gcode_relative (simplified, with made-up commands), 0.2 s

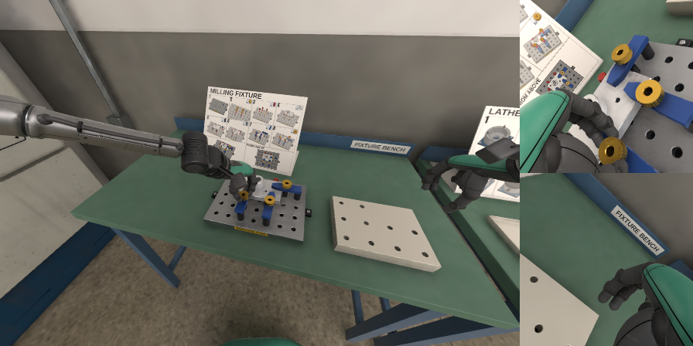R 380 -418 176, -1 0 -100, 98 -17 -1, 50, tips 15 15 124, 24 79 125, 6 79 125, -10 40 66, -22 39 60. L 478 35 86, 0 1 -100, -74 67 1, 22, tips 19 -28 124, 24 -65 125, 5 -64 125, -9 -41 58, -21 -41 52. Base. Head -2 35. Camera 130 -3 472, 75 -2 -66, -3 -100 0

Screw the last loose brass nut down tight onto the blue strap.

T2 G91 G1 X0.2 Y-1.3 Z-0.1 A-0.2 B0.0 C-12.4 S7.5
T2 M100 (thumb) -1.3 0.2 -0.1
T2 M100 (index) -0.2 1.1 -0.7
T2 M100 (ring) -0.5 -0.8 -1.4
T2 M100 (little) -0.3 -0.8 -1.8
